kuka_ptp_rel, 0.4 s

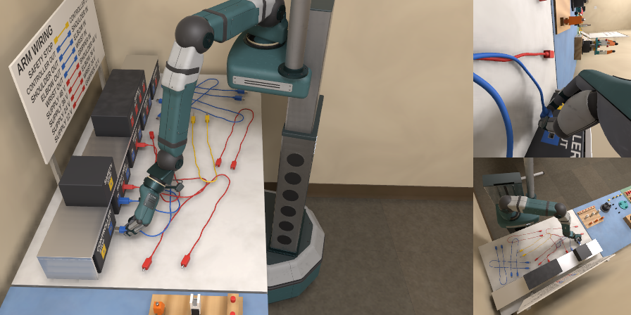R joints -68 77 87 -41 -54, 322 595 832, 63 25 -73, -31 95 6, 2, tips 15 34 124, 16 58 125, 7 45 62. Torso joints 797. Base. Camera -164 1292 1814, 18 -73 -66, -97 -25 1

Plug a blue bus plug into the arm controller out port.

PTP_REL {A1 0.35, A2 0.32, A3 -0.84, A4 0.51, A5 -0.43}
GRIP(0.0)
SET_index({index_x 0.4, index_y -0.6, index_z -1.1})
